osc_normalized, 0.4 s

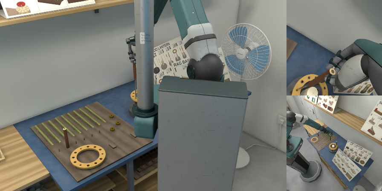R 525 367 1188, 0 0 -100, 80 60 0, 7, tips 15 35 124, 24 57 125, 6 56 125. Base. Camera -846 -12 1764, 85 21 -48, 23 -97 -2

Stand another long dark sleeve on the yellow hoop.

[-0.017, -0.021, -0.195, 0.000, 0.000, 0.000, 1.00, 0.004, -0.006, 0.005, 0.000, 0.000, 0.000, 0.000, 0.000, 0.000, 0.000, 0.000, 0.000]
